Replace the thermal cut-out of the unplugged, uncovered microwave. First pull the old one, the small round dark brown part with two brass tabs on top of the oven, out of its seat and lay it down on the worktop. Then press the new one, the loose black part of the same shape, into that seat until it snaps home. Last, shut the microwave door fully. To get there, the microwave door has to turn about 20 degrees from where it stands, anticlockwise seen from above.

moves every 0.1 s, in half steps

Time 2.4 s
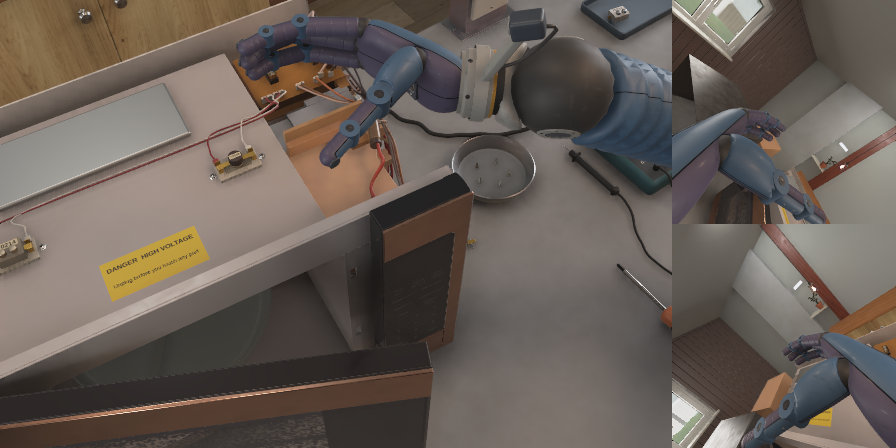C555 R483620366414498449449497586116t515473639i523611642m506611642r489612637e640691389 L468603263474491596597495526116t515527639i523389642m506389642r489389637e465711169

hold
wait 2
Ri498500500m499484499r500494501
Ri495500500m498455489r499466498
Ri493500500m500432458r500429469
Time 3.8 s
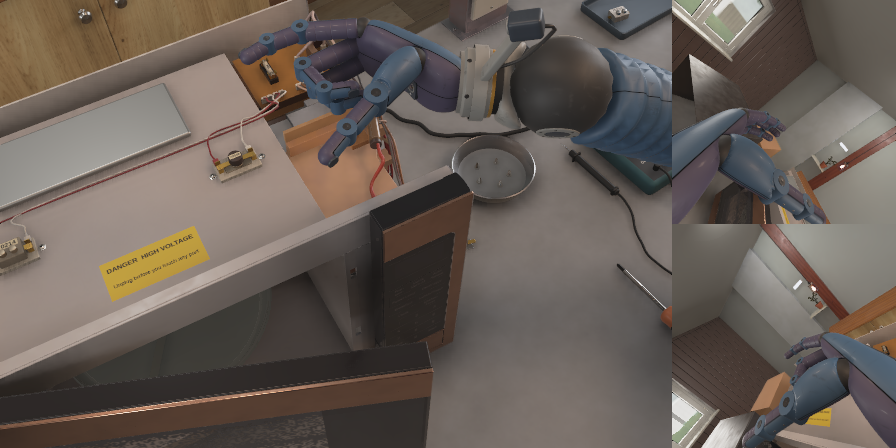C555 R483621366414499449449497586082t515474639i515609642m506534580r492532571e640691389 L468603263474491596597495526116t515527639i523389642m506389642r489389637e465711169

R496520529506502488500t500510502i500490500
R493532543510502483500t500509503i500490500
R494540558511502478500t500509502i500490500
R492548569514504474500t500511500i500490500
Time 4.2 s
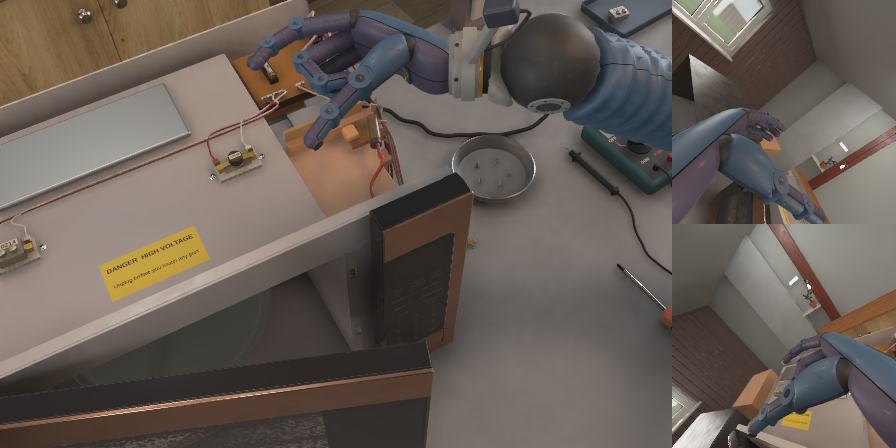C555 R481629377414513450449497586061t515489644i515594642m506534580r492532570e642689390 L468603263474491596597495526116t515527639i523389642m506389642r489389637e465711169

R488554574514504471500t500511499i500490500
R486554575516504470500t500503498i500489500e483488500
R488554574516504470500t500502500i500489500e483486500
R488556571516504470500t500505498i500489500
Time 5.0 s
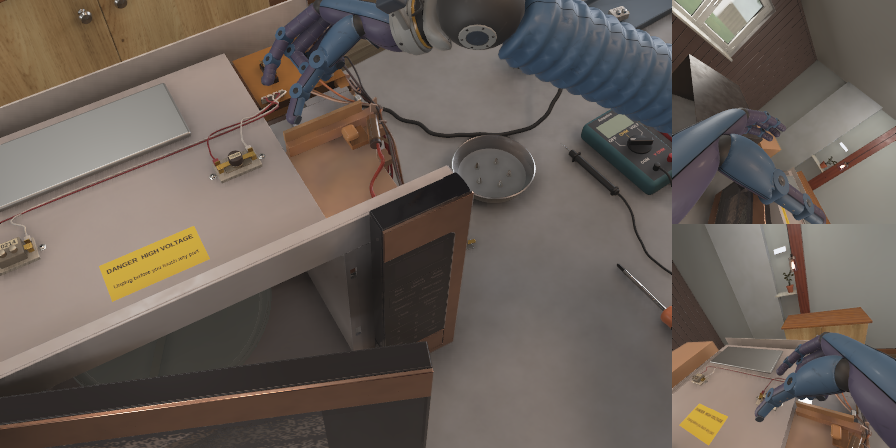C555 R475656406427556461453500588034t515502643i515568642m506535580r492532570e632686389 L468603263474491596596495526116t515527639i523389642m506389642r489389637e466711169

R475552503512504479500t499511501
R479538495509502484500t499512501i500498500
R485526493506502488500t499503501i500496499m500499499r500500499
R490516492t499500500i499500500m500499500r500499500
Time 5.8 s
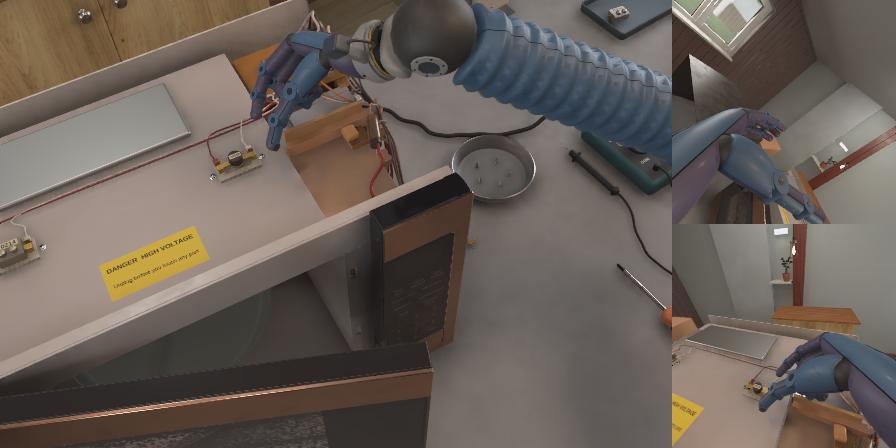C555 R469670407437571468455500589022t516513645i515565642m506536580r492531571e625686388 L468603263474491596597495526116t515527639i523389642m506389642r489389637e465711169

Rt499504500
Rt499502500i500497499r500500499
Rt499500500i500499500r499500500
Rt499503500i500501500
Rt499504500i500498499m501499499r500500499
Ri500497499m501499497r500500496
Rm500499496
Rt499500500i500502501m500498501r500500502
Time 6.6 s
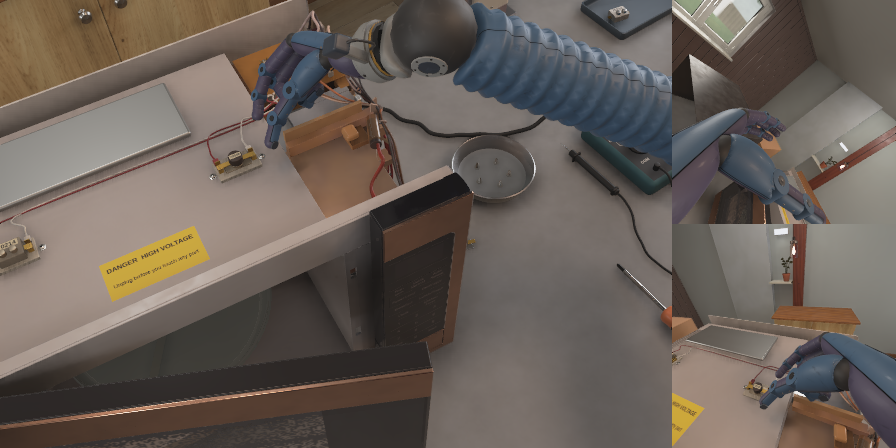C555 R469670407437571468455500589017t516517645i515562641m506536579r491532567e625686388 L468603263474491596597495526116t515527639i523389642m506389642r489389637e465711169

R504494495t499501500i500503501m500499501e500496500
R503492493m500499501
Rm500499501
R501494494
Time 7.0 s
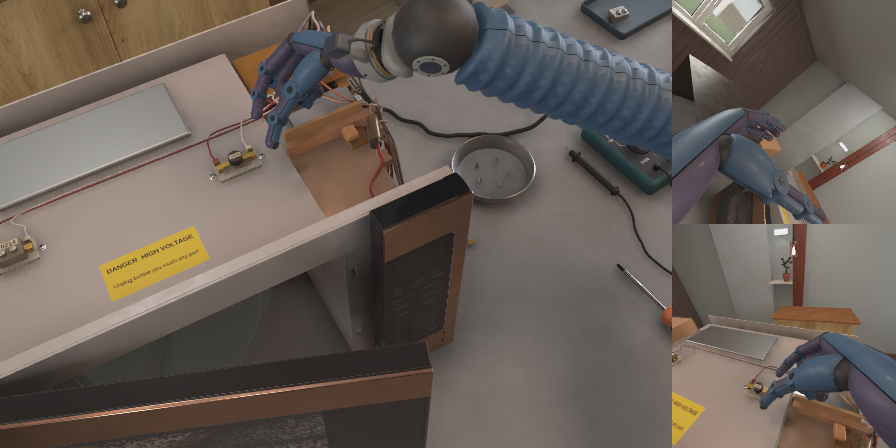C555 R469670406437571468455500589019t516516645i515565642m506536579r491532571e625685388 L468603263474491596597495526116t515527639i523389642m506389642r489389637e465711169

hold
hold
R495502496
R489508495
R478520493
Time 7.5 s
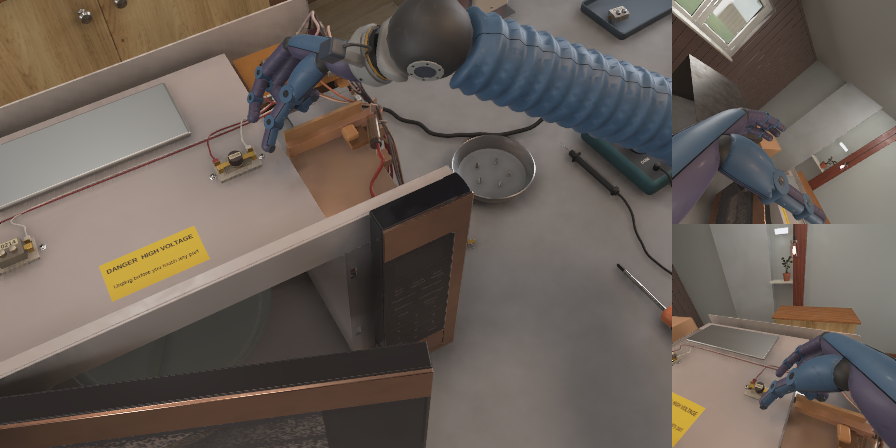C555 R468671406437571468455500589019t516516645i515565642m506536580r491532571e624685388 L468603263474491596597495526116t515527639i523389642m506389642r489389637e465711169

R470528492502502499500
R469528490
R475522488
R483518490
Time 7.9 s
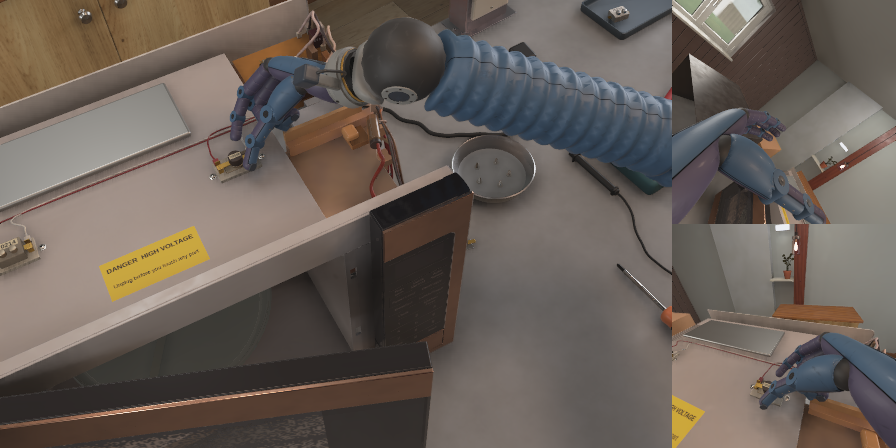C555 R461678405437571469455500589019t516516645i515565642m506536580r491532571e620688387 L468603263474491596597494526116t515527639i523389642m506389642r489389637e465711169

R487514492
R493506493 L502496496
R495500493
hold
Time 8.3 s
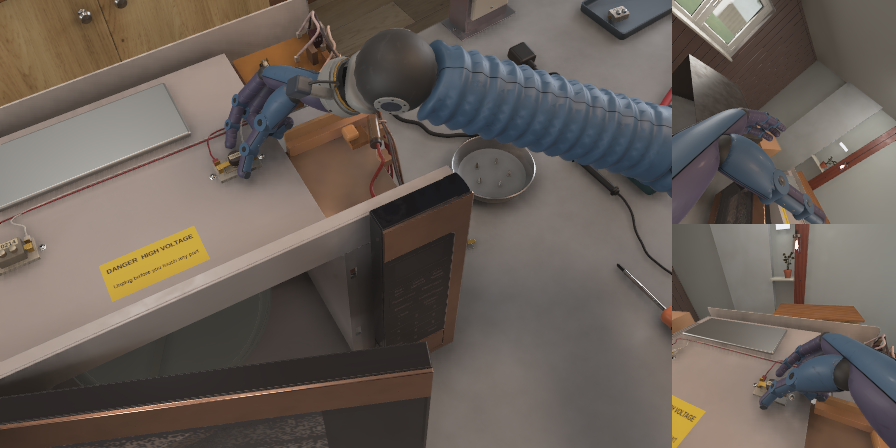C555 R460680404437571469455500590019t516516645i515565642m506536580r491532571e618689387 L468603263474491596597495526116t515527639i523389642m506389642r489389637e465711169

hold
R501496494t499501500i500499501
Rt499504500i500496500
Ri500495500
Rt499504500i500494500
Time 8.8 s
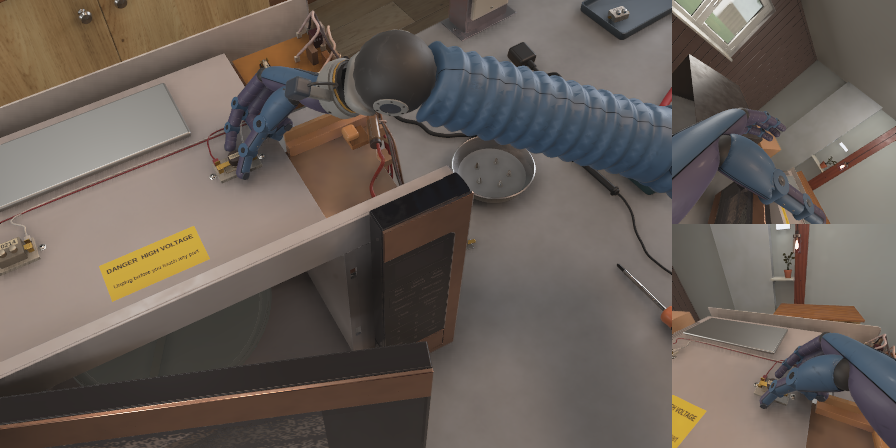C555 R460680404437571469455500590016t516518645i515562642m506536580r491532571e618689387 L468603263474491596597495526116t515527639i523389642m506389642r489389637e465711169

Rt499504500i500495500
Rt499504500i500495500
Rt499504500i500494500
Rt498504500i499495500m500498501
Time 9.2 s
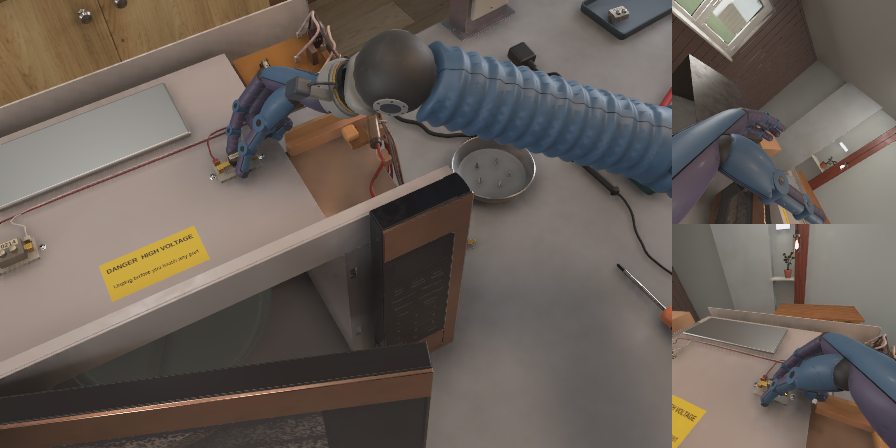C555 R460680404437571469455500590011t516520645i516556643m506536580r491532571e618689387 L468603263474491596597495526116t515527639i523389642m506389642r489389637e465711169

Rt498504500i499499500
Rt499504500i500500499
hold
Rt499504499
Rt499502500i500495498
Rt499512500i501486495m501499497r500500497
Rt500521500i503479491m501500496r500500496
Rt500525499i503477489
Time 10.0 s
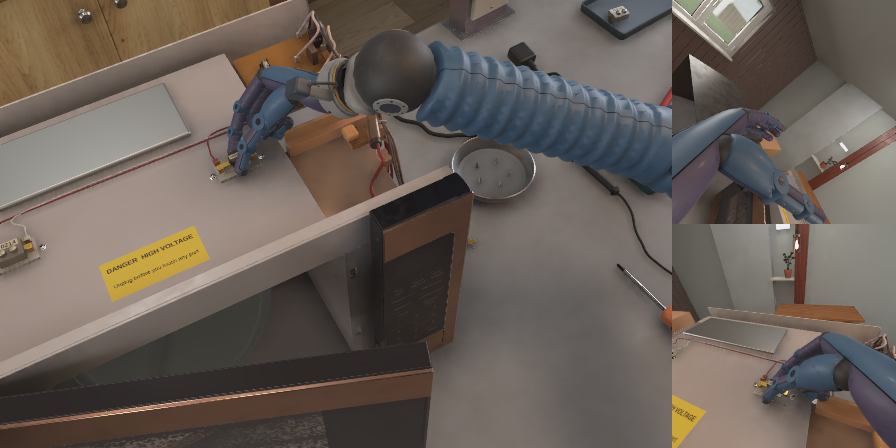C555 R459680404437571469455500590005t516524645i515553642m506535579r491532568e618689387 L468603263474491596597495526116t515527639i523389642m506389642r489389637e465711169

Rt500525498i503477489m500500496r500501496
hold
Rr500501496
Rm501500496r500501497
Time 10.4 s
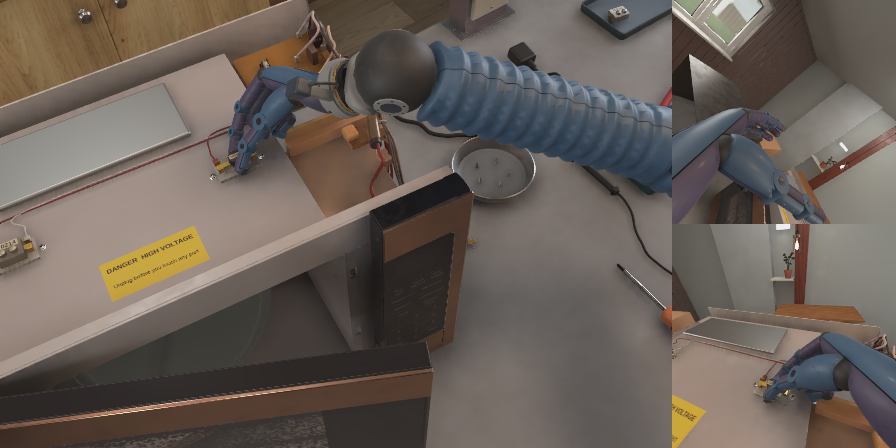C555 R460680404437571469455500589004t515525645i514553642m506536578r491533564e618689387 L468603263474491596597495526116t515527639i523389642m506389642r489389637e465711169

R502494496
R502486496r500501497
R501476497
R501466497r500501497
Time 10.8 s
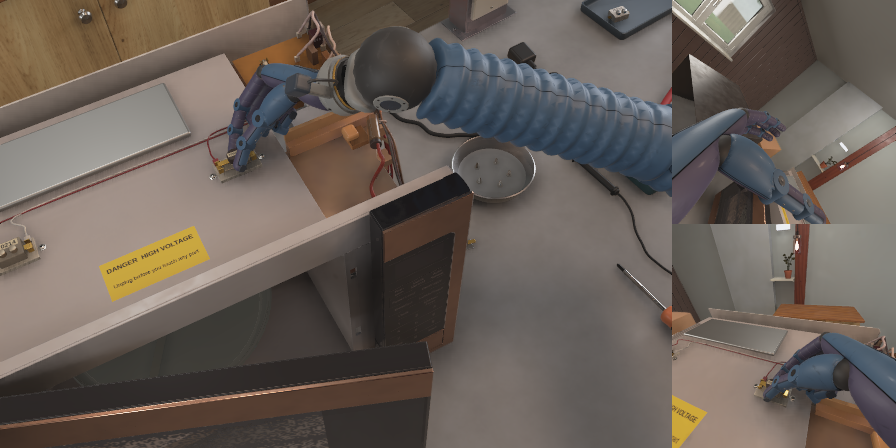C555 R460679404437571469455500589003t516527645i514553642m506536577r491534560e618688387 L468603263474491596597494526116t515527639i523389642m506389642r489389637e465711169

R501466494t500514499i503484493m500500496r500502498
R501466494t499507500i502491497e489484498
R501468497m500500496
R502474499i501491497m500500496
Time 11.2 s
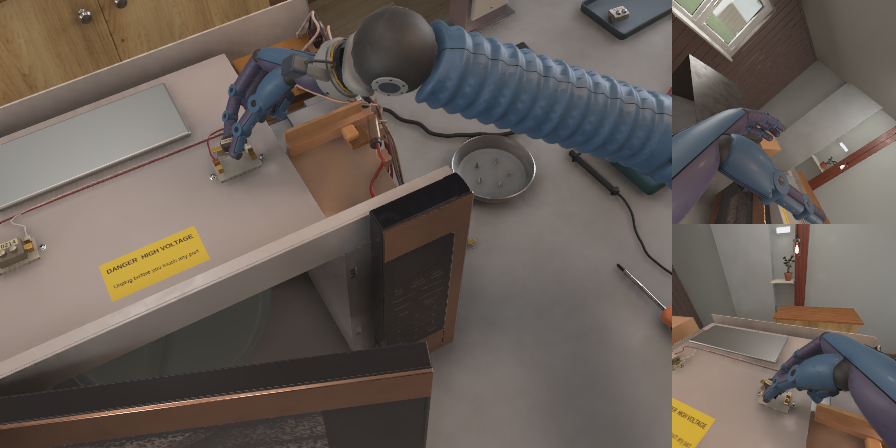C555 R459672404437571469455500590003t516525645i516551642m506536576r491536558e616685387 L468603263474491596597495526116t515527639i523389642m506389642r489389637e465711169

R503486498t499510500i501490497
hold
Rt500511500i501490496m501500496
hold
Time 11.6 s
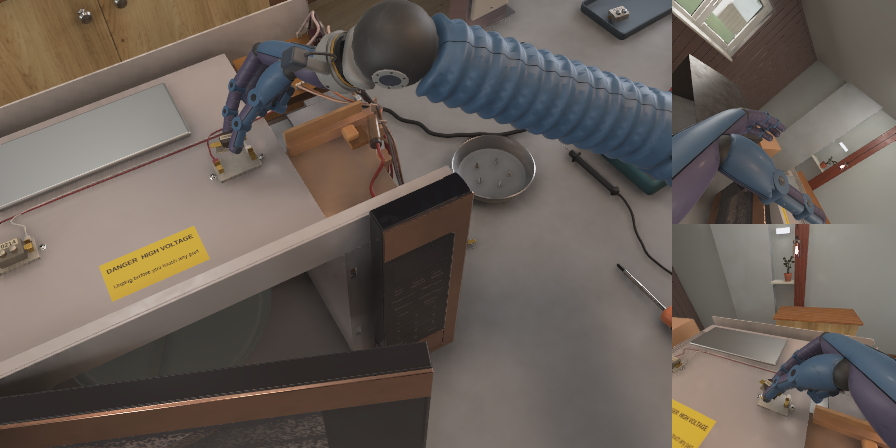C555 R460671404437571469455500590003t516526645i515551642m506536574r491536558e616685386 L468603263474491596597495526116t515527639i523389642m506389642r489389637e466711169

hold
R504486495t499509500i501491497m500500496
R509476496t499508500i501492497
R523460494500502500500t499507500i501493497
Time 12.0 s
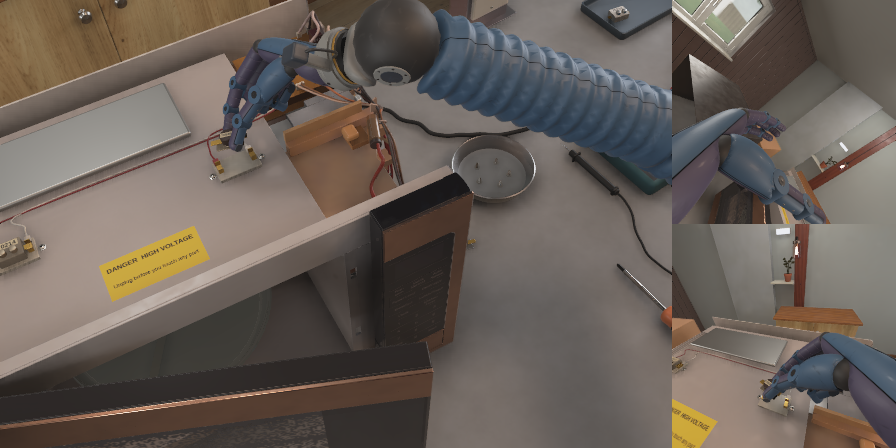C555 R460669404437571469455500590003t516526645i515551643m506536573r491536558e616684387 L468603263474491596597494526116t515527639i523389642m506389642r489389637e466711169

R537448494t499506500m500500496
R561444494501504502500i500494498r500499501
R581450495500504500500t499506500
R599468500500506500500r500499502e578492512
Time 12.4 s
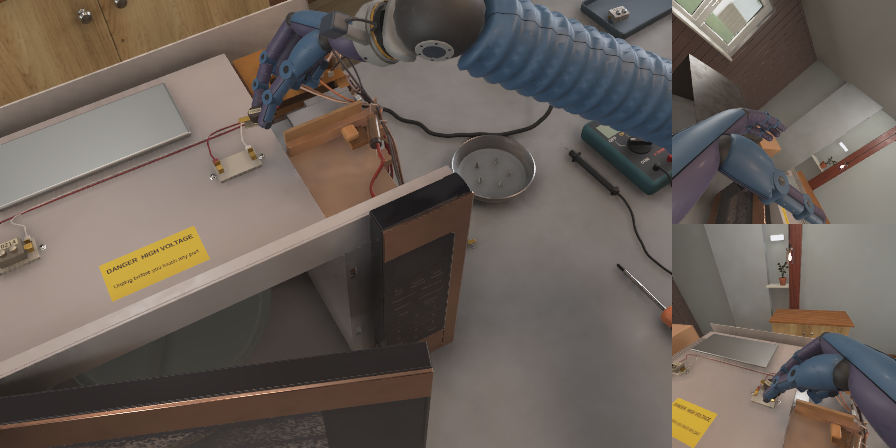C555 R472659404436571471458499591004t516525645i515552643m506537571r491535559e625681388 L468603263474491596597495526116t515527639i523389642m506389642r489389637e465711169

R607484500t499507500i501493497m501500497
R609492500500504500500t499506500
R608498501499504498500t499507500i501492497
R605508501499504498500t499509500m500500497r500501499
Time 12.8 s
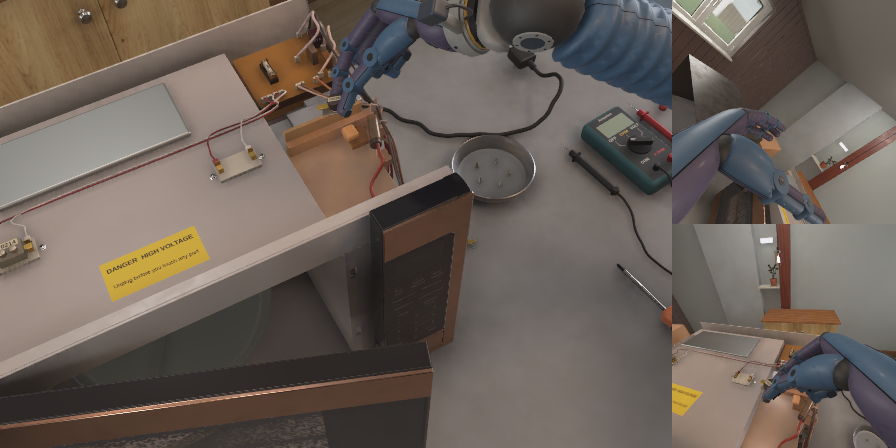C555 R492657404435571473461499592004t516525645i515551642m507537571r491535560e647681390 L468603263474491596597495526116t515527639i523389642m506389642r489389637e466711169

R604518499500504500500t499510500i502491496m500500496r500501498
R599534500500504500500t499511500i502489496
R593550502500504500500t499510500i501491496
R582566499499504498500t499511500i501490496
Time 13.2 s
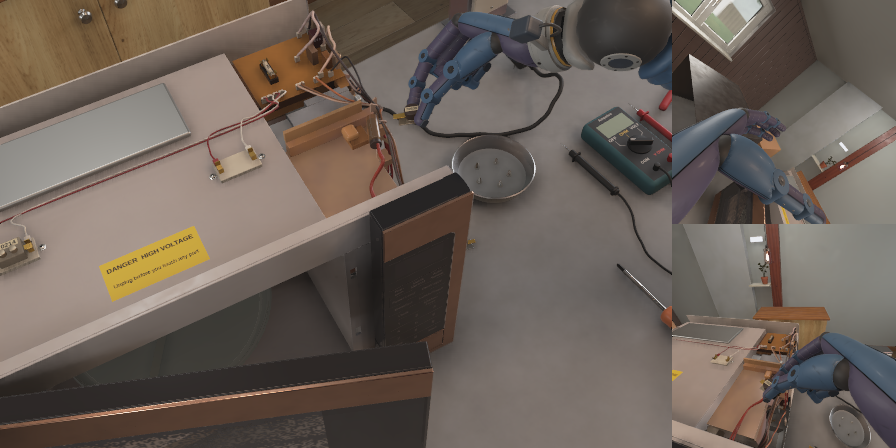C555 R516665406433571476465499594003t516526645i515551643m506537570r491536558e671682387 L468603263474491596597495526116t515527639i523389642m506389642r489389637e466711169

R569576499497504499500t499507500i501493497
R557586498500504500500t499505500i501495498r500500501
R548592499500504500500m500499499r500499502
R539596497500504500500
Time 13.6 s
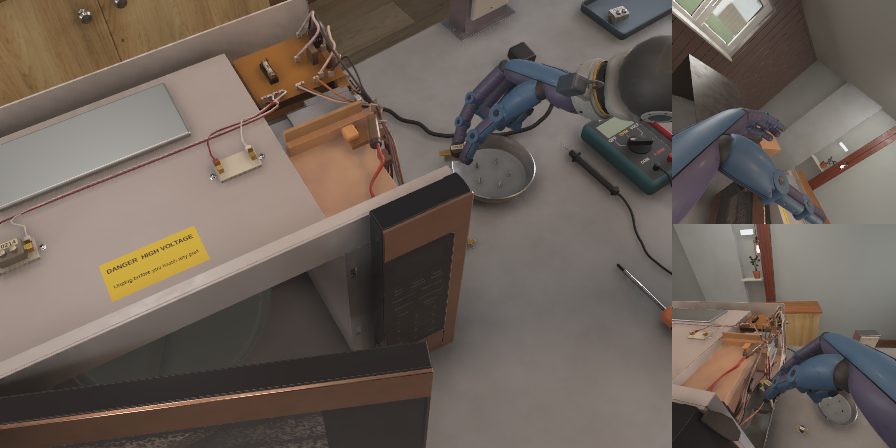C555 R529684406432570478469499595004t516525645i515551643m506537570r491535559e691680381 L468603263474491596597495526116t515527639i523389642m506389642r489389637e466711169

R532598497499504498500m500499500r500499502
R528600498500506500500
R528600498500506500500
R528600498500504500500e526498489
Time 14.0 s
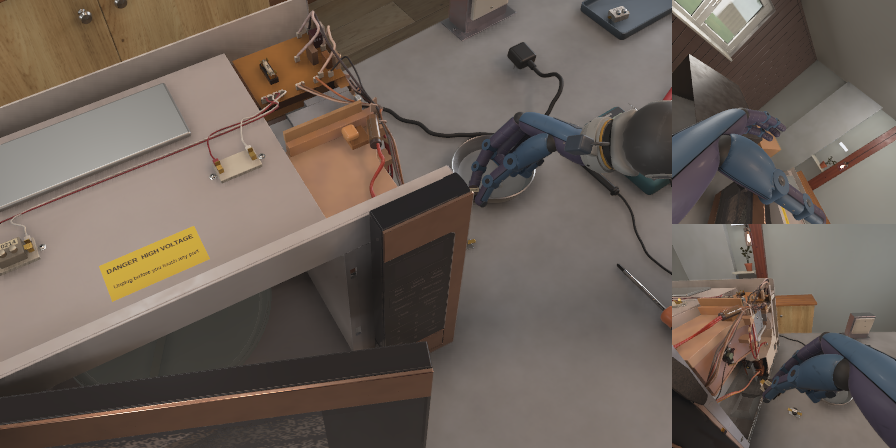C555 R535704406432570480472500596004t516525645i515551643m506536570r491534561e701678377 L468603263474491596597495526116t515527639i523389642m506389642r489389637e466711169

R528600498500504500500e519502492
R528600498500504500500
R527598496500504500500
R527602496500504500500
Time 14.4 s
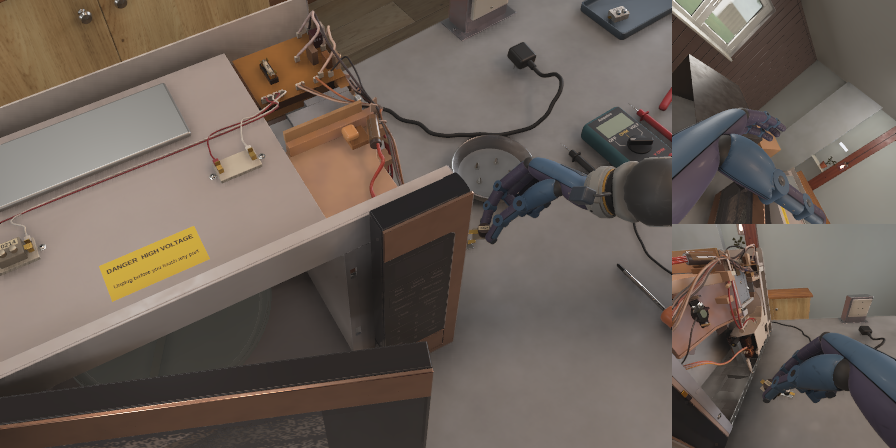C555 R541729407431570482475500597004t516525645i515551643m506536570r491534561e705677375 L468603263474491596597495526116t515527639i523389642m506389642r489389637e466711169

R526600499500504500500
R522590500500504500500
R516576499500504500500
R509558496
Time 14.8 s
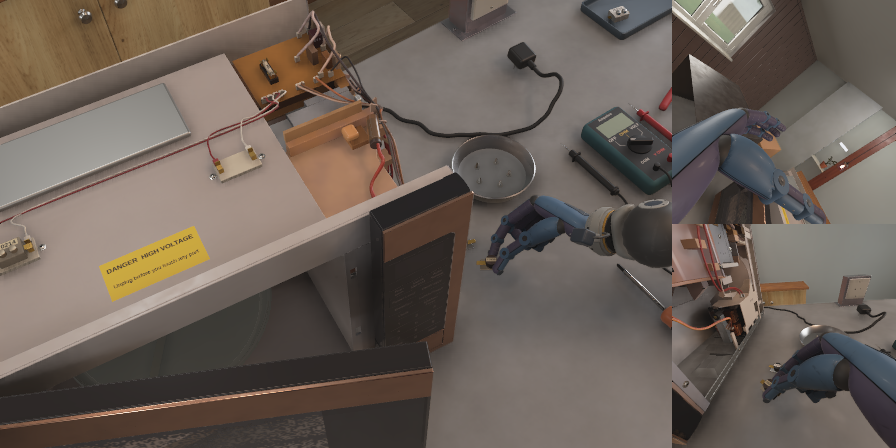C555 R545750407430570484478500598004t516525645i515551643m506536570r491534561e705678375 L468603263474491596597495526116t515527639i523389642m506389642r489389637e466711169

R504542495
R501530497
R501522497
R501512497
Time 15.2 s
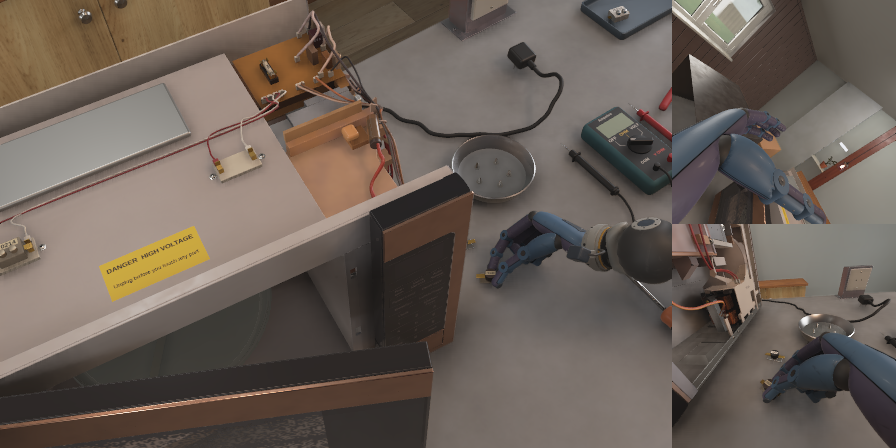C555 R546758407430570484478500598004t516525645i515551643m506536570r491534561e703679376 L468603263474491596597494526116t515527639i523389642m506389642r489389637e466711169

R501504497
hold
hold
Rt499505500i500496499
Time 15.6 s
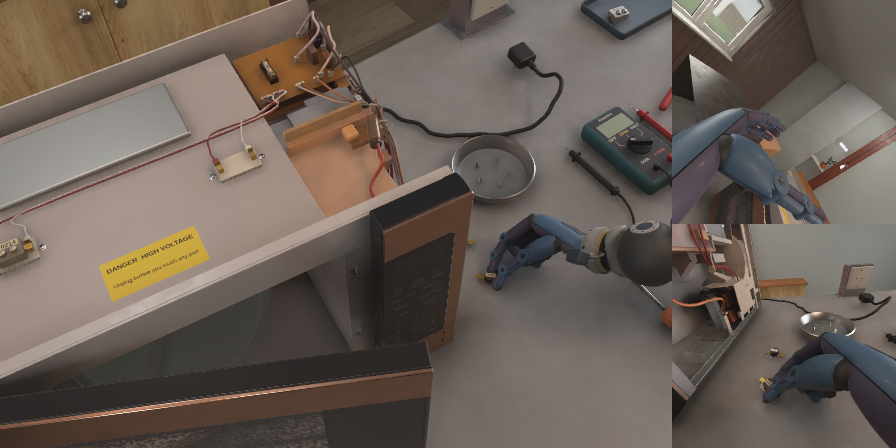C555 R546759407430570484478500598004t516525645i515551642m506536570r491534561e702680376 L468603263474491596597495526116t515527639i523389642m506389642r489389637e466711169

Rt500502500i500499500
Rt500499500i500501500
hold
Rt499499500i500501500
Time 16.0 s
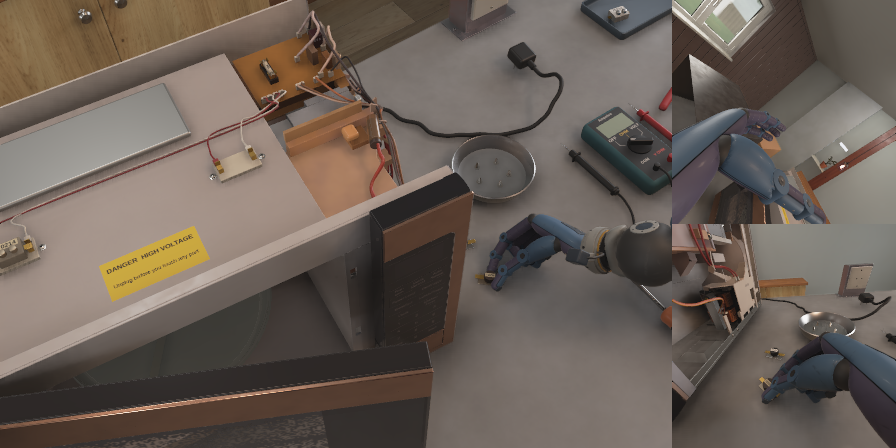C555 R546759407430570484478500598006t517523645i515552642m506536571r491534561e702680376 L468603263474491596597495526116t515527639i523389642m506389642r489389637e466711169

Rt499499500i500502500
Rt499497500i500504500
Rt499492500i500510500m500500502r500499503
Rt499491500i500513500m500499506r500498506
Ri500512500m500499507r500498506
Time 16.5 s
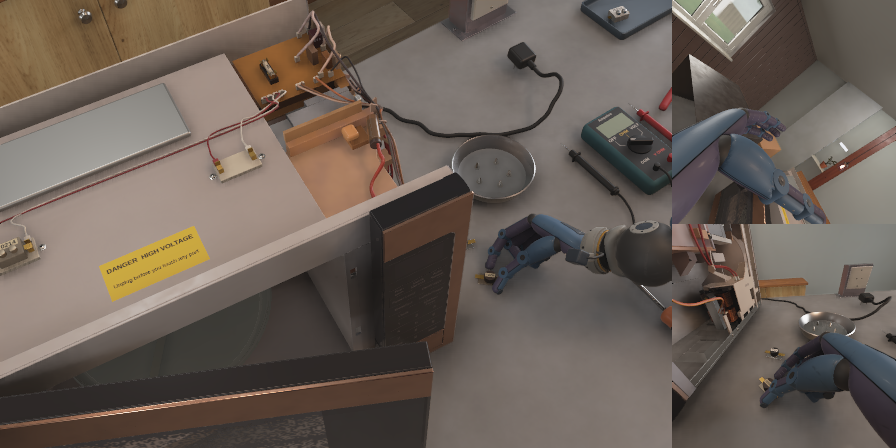C555 R546759407430570484478500598017t516516645i515562642m506535573r491533564e702680376 L468603263474491596597495526116t515527639i523389642m506389642r489389637e466711169

Ri500508500m500499506r500499505
Rt498501500i499501500m501500505r500499504
Rt498504500i499498500
Ri500497500
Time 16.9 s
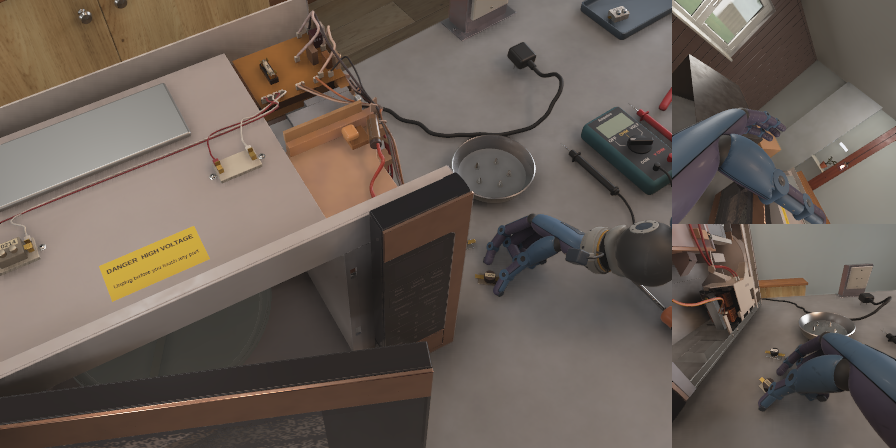C555 R546759407430570485478500598022t517514645i515567642m506535578r491531570e702680376 L468603263474491596597495526116t515527639i523389642m506389642r489389637e466711169

Rt498499500i500499500
Rt499504500i501494499m500499502r500500499
Rt499509500i501490497m500499498r500500496
Rt499512501i501489497m500500496
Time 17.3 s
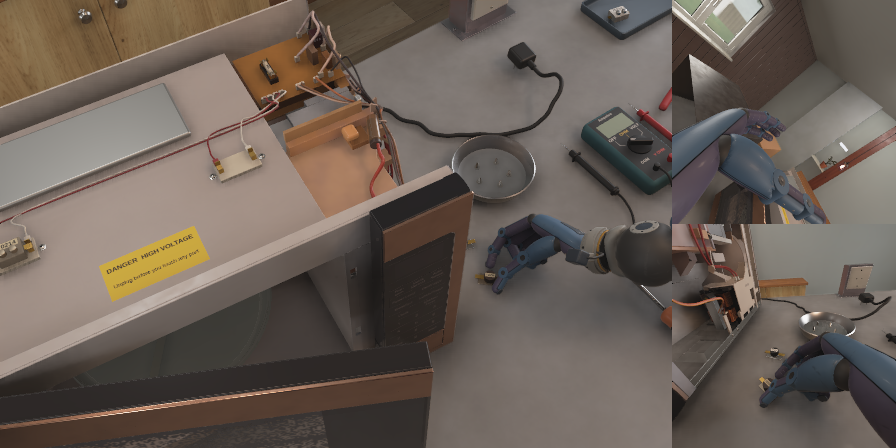C555 R546759407430570484478500598012t517520645i516558640m506535576r491531568e702680376 L468603263474491596597495526116t515527639i523389642m506389642r489389637e466711169

Rt498500499i499505501m500500502r500500502
R506488498502500499500t498496499m500498505
R510480500501500497500t498495499m500498505
R515464507501498497500
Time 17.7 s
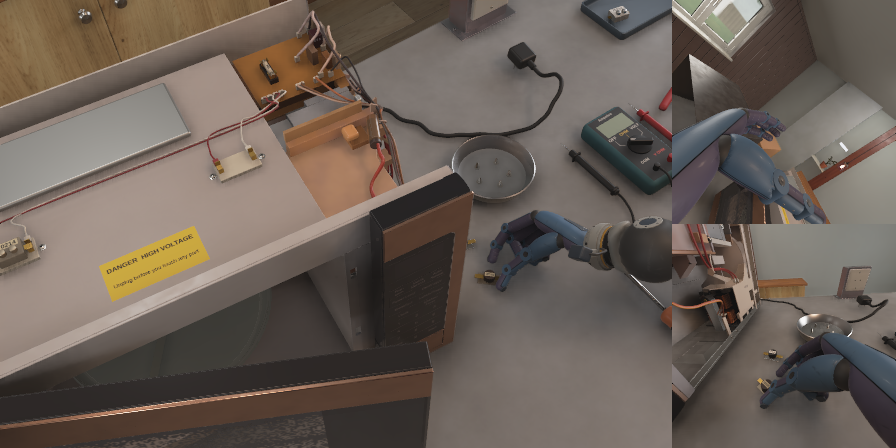C555 R547757408431571485478500598018t516517644i515565642m506535578r491531571e703679376 L468603263474491596597495526116t515527639i523389642m506389642r489389637e466711169

R514456517501496494500m500499502
R502458538503496493500
R484468555503496493500
R478478556501496494500
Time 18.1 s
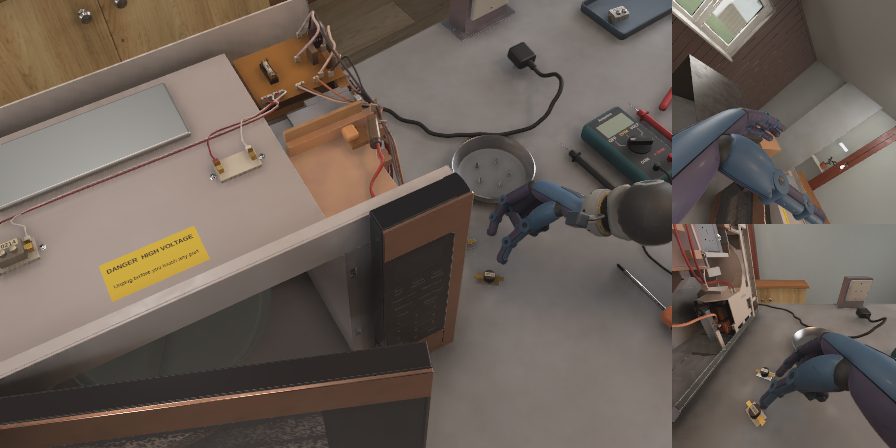C555 R546750417435574483475500597018t516517644i515565642m506535578r491531571e703678376 L468603263474491596596495526116t515527639i523389642m506389642r489389637e466711169

R481484547501498494500
R487486533502498496500
R492486520
R497490509502500499500
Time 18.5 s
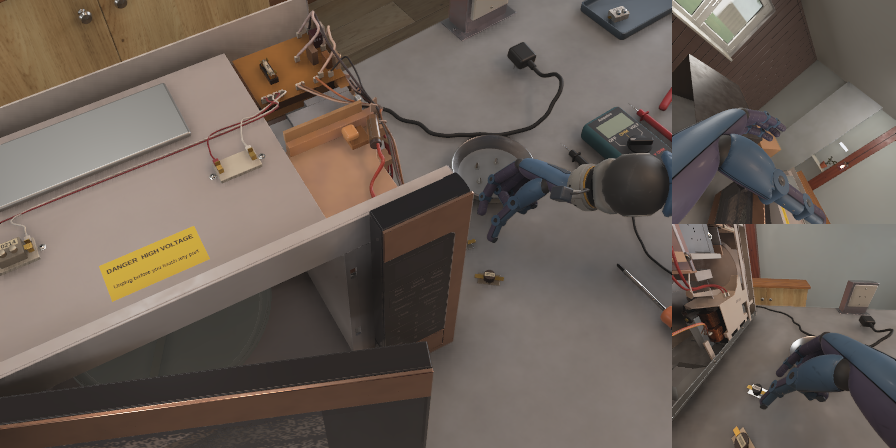C555 R544748424437576483474500596018t516517644i515565642m506535578r491531571e700680378 L468603263474491596597495526116t515527639i523389642m506389642r489389637e466711169

R497494502
hold
hold
hold
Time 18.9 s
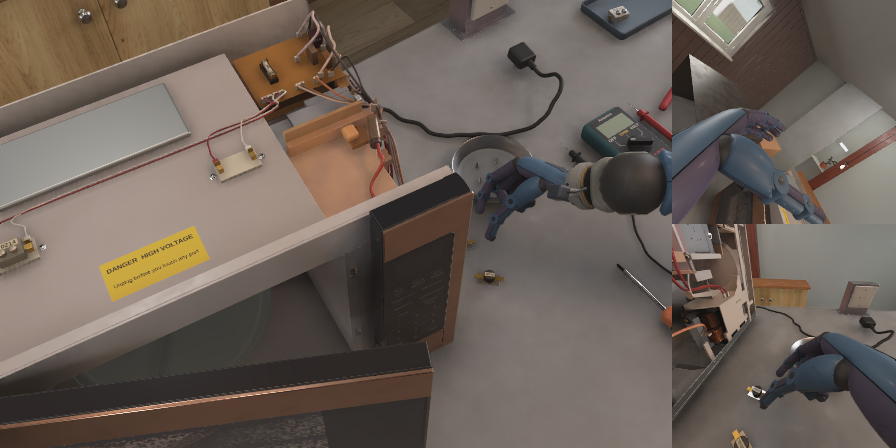C555 R543748424438576483474500596018t516517644i515565642m506535578r491531571e699681378 L468603263474491596596494526116t515527639i523389642m506389642r489389637e466711169

hold
R498500497
R492508496500502500500
R483520492500504500500
R476528490499504498500
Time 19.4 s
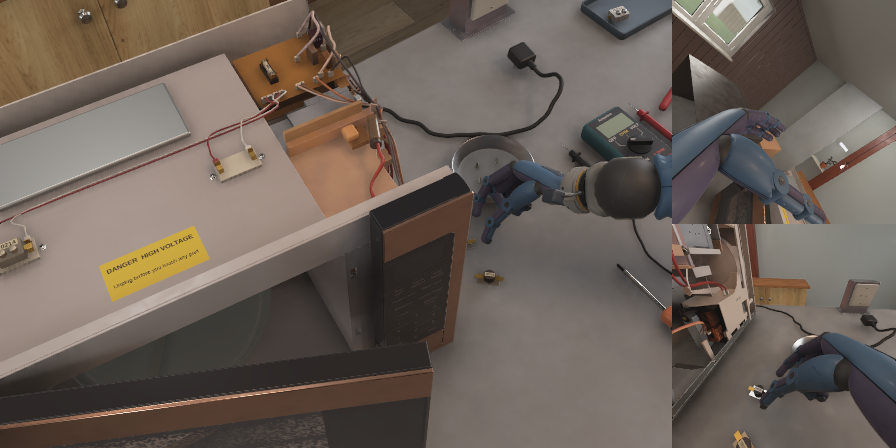C555 R541751424437576484475500597018t516517644i515565642m506535578r491531571e697682379 L468603263474491596597495526116t515527639i523389642m506389642r489389637e466711169

R476528490501504497500
R480522492
R484516491
R487512492
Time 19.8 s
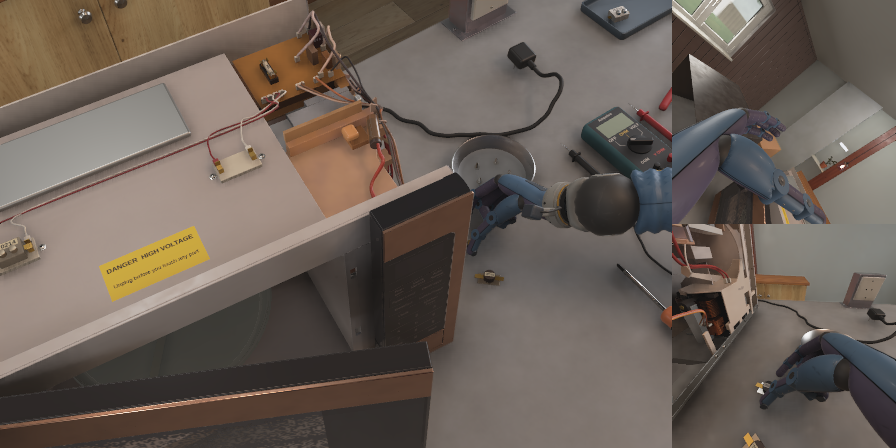C555 R537757423438577485477500597018t516517644i515565642m506535578r491531571e692686381 L468603263474491596597494526116t515527639i523389642m506389642r489389637e466711169

R494506495
R495502496
R498498497
hold
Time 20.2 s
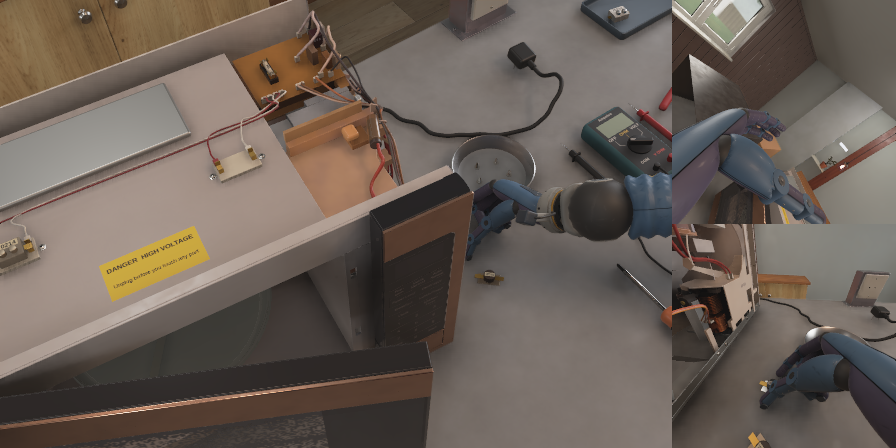C555 R535758422438577485477500597018t516517644i515565642m506535578r491531571e691687381 L468603263474491596597495526116t515527639i523389642m506389642r489389637e466711169

Rt499502500i500499500
Rt499505500i500496500
hold
Rt498505500i500496500
Rt498505500i500496500
